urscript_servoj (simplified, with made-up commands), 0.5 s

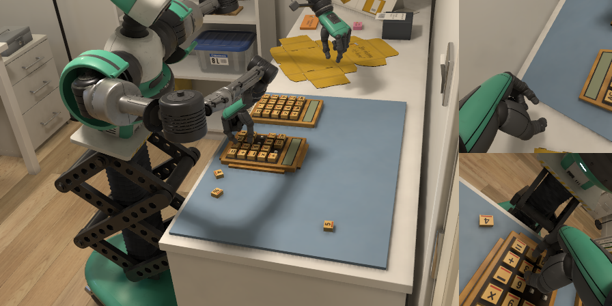R joints 109 25 -97 106 120 -88 -101, 369 -15 61, 17 1 -98, -98 1 -17, 16, tips 15 26 124, 15 68 125, 6 44 73, -10 40 66, -22 39 59. L joints 105 80 -82 93 105 -65 -23, 557 384 144, -1 0 -100, -82 57 1, 15, tips 15 -26 124, 15 -68 126, 6 -43 74, -10 -41 65, -21 -39 60. Torso joints 157. Base. Camera 803 -1206 844, -31 78 -55, 95 31 -9
right: servoj([1.8996, 0.4416, -1.6962, 1.8518, 2.0886, -1.5389, -1.7714])
right: rq_move(214)
right: set_thumb([0.015, 0.026, 0.124])
right: set_index([0.015, 0.068, 0.125])
right: set_middle([0.006, 0.044, 0.073])
right: set_ring([-0.010, 0.040, 0.066])
right: set_little([-0.022, 0.039, 0.059])
left: servoj([1.8337, 1.3889, -1.4373, 1.6259, 1.8263, -1.1369, -0.4059])
left: rq_move(215)
left: set_thumb([0.015, -0.026, 0.124])
left: set_index([0.015, -0.068, 0.126])
left: set_middle([0.006, -0.043, 0.074])
left: set_ring([-0.010, -0.041, 0.065])
left: set_little([-0.021, -0.039, 0.060])
set_torso([0.157])
set_base([0.000, 0.000, 0.0000])

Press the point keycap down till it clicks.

right: servoj([1.8860, 0.4314, -1.7339, 1.8388, 2.0665, -1.5076, -1.7902])
right: rq_move(216)
right: set_index([0.015, 0.068, 0.126])
right: set_middle([0.006, 0.043, 0.073])
left: servoj([1.8339, 1.3806, -1.4375, 1.6152, 1.8266, -1.1391, -0.4080])
left: rq_move(216)
left: set_index([0.015, -0.069, 0.125])
set_torso([0.156])
